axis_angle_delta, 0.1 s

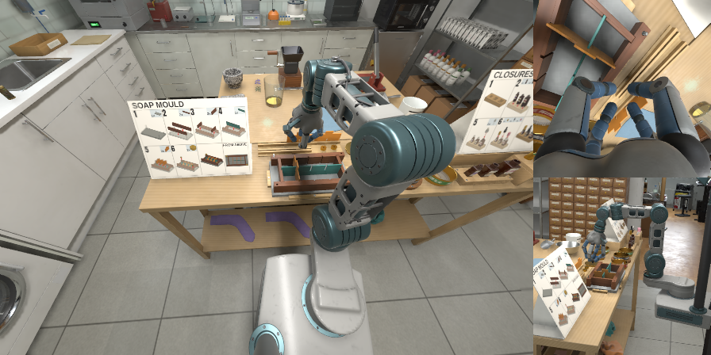R 555 119 146, 22 3 -98, 97 6 22, 33, tips 0 -26 157, 26 0 157, 0 26 157, -26 0 157. Base. Camera 13 174 605, 59 9 -80, 15 -99 0

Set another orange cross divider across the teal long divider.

position: 3.9 -0.2 0.3; rotation: -0.19 -0.15 0.97 17.0; gripper: 3.3; thumb: 0.0 -0.1 0.0; index: 0.0 0.0 0.0; middle: 0.0 0.1 0.0; ring: -0.1 0.0 0.0
base: 0.0 0.0 0.0
